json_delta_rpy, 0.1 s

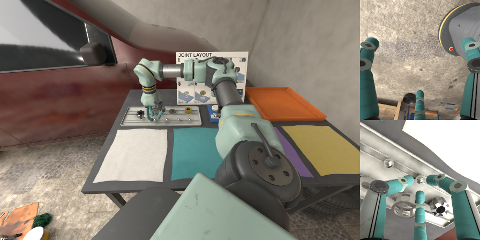R 503 -396 39, 0 -1 -100, 77 64 -1, 27, tips 0 -21 146, 19 10 147, -18 11 146. L 336 392 170, 0 0 -100, 0 -100 0, 142, tips 0 82 147, 71 -41 147, -71 -41 147. Base. Head -52 42. Camera 76 -66 488, 46 -58 -67, -79 -62 0

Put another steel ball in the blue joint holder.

{"right": {"position": {"x": -0.2, "y": 0.1, "z": -3.3}}}
